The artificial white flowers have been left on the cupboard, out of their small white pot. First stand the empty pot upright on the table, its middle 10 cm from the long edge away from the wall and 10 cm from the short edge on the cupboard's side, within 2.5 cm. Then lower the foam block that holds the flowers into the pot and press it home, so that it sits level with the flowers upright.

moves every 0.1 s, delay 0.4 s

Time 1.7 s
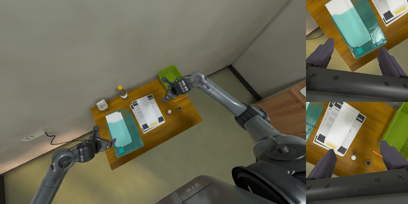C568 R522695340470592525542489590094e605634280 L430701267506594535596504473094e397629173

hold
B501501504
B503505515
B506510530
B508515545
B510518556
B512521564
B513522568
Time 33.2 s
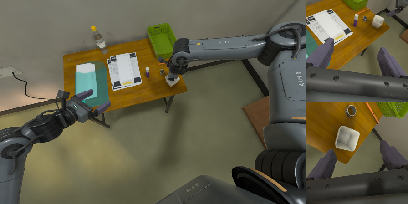C568 R532663363506586551534450580094e594572318 L442632305546553571584500445094e391622190

R511494499506511513500
R512494499506510513500
R512494499506510513500
R512494499506511513500
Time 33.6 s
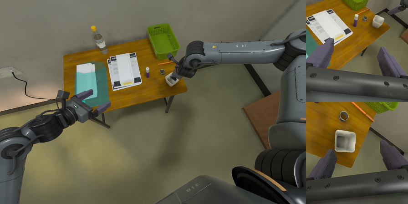C568 R537660362498581558556453568094e606573313 L442632305546553571584500445094e391622190

R511495499505511513500
R511495500505510513500
R512494499506510513500
R513494499506511513500
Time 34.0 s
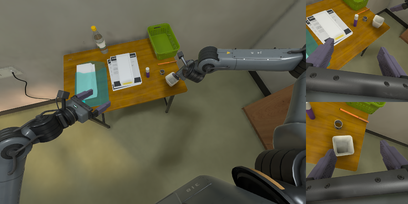C568 R541657362493576565573459555094e617575307 L442632305546553571584500445094e391622190

R512494499506511513500
R511494499506511513500
R511494499506510513500
R511495499506510512500
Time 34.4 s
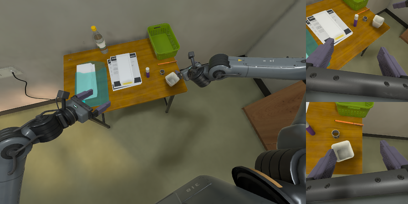C568 R547654361490567573589473536094e626576299 L442632305546553571584500445094e391622190

R511495500505509510500
R508495500503506508500
R505497500502503504500
hold
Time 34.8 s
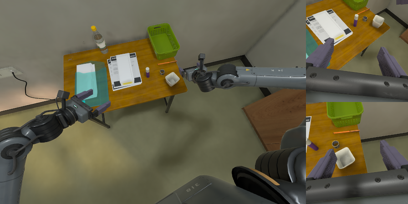C568 R552652361491560580597487521094e633577292 L442632305546553571584500445094e391622190

hold
hold
hold
hold
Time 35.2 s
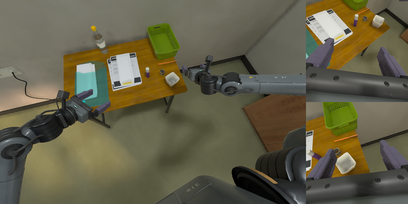C568 R556650361492553584600500509094e635577289 L442632305546553571584500445094e391622190

B500497496
B499490488
B499482480
B498475472
R502499501 B497469464
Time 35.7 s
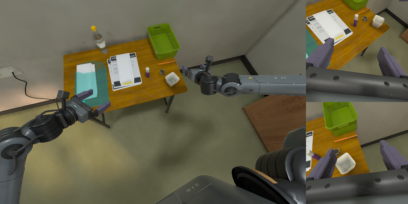C568 R556650361493553584600500509094e635577289 L442632305546553571584500445094e391622190

B496463456
B496457449
B495452443
B494447438
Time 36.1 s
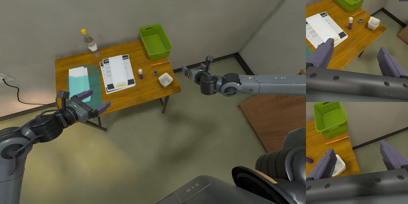C568 R556650361493553585600500509094e636577289 L442632305546553571584500445094e391622190

B493443433
B492439428
B492437424
B491434422
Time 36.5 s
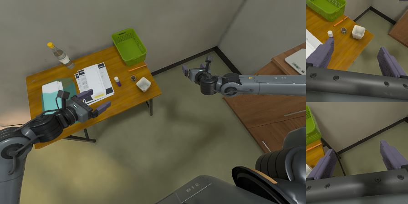C568 R556650361493553584600500509094e640577288 L442632305546553571584500445094e394622194

B491433420
B491432419
B491432419
B491432420
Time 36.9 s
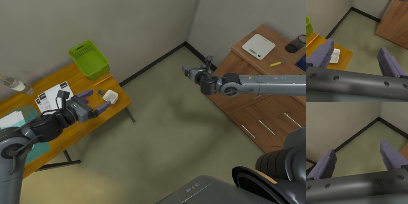C568 R556650361493553585600500509094e636577289 L442632305546553571584500445094e391622190

B491434422
B492436424
B492439427
B493442431
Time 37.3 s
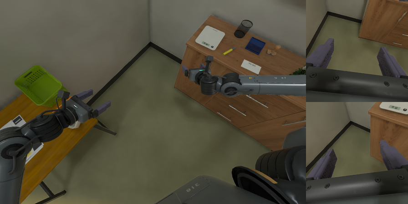C568 R556650361492553585600500509094e636577289 L442632305546553571584500445094e391622190

B494446436
B494450442
B495456448
B496462455
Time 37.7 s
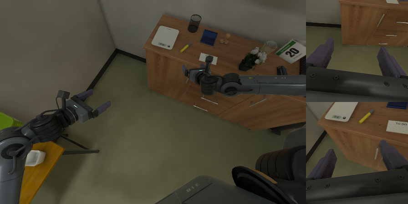C568 R556650361492553584600500509094e641577287 L442632305546553571584500445094e394622195

B497468462
B498474470
B499481478
B499488486
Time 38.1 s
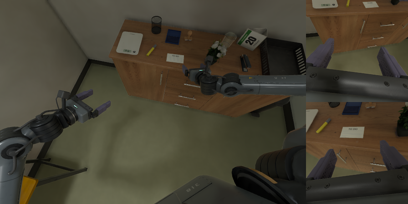C568 R556650361492553585600500509094e635577289 L442632305546553571584500445094e391622190

hold
hold
hold
hold
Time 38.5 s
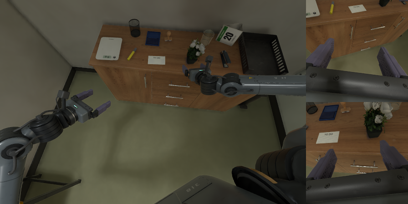C568 R556650361492553585600500509094e635577289 L442632305546553571584500445094e391622190

hold
hold
hold
R502505506503500500500
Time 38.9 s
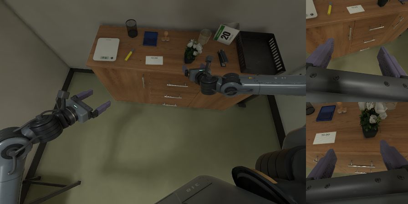C568 R556650361492553584600500509094e636577289 L442632305546553571584500445094e391622190

R505511514506500501500
R509518522509499501500
R512523529512499501500
R515526533514499501500
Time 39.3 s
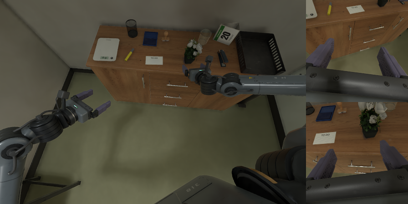C568 R556650361493553584600500509094e636577289 L442632305546553571584500445094e391622190

R515528535516499502500e474529518
R515528535516499502500
R514527532515499501500
R512522527513499501500
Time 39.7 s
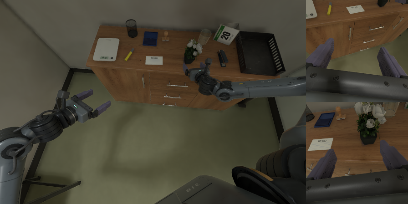C568 R560658370491542590600500510094e630582294 L442632305546553571584500445094e391622190

R509517520510499501500
R505510511505500501500
hold
hold
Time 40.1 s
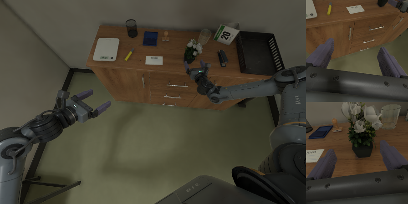C568 R566670385489520597599500511094e618596302 L442632305546553571584500445094e391622190

hold
R499500508
R498501516
R497501520
